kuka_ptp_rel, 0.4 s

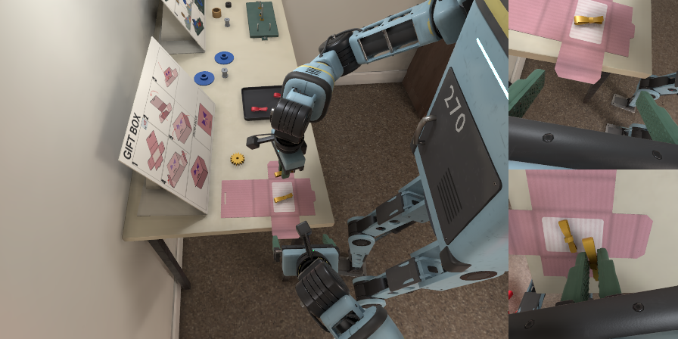R joints 54 24 -66 104 51 -101 47, 378 -90 865, -1 0 -100, 36 -93 0, 12. L joints 26 43 -46 114 69 -57 -43, 335 97 850, 7 -70 -71, -100 -10 0, 110. Torso joints 509. Base. Camera 434 380 1574, 3 -55 -83, -100 -6 1

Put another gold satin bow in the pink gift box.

R: PTP_REL {A1 -0.52, A2 -0.09, A3 -0.37, A4 -0.77, A5 -0.67, A6 0.90, A7 -0.40}
R: GRIP(11.5)
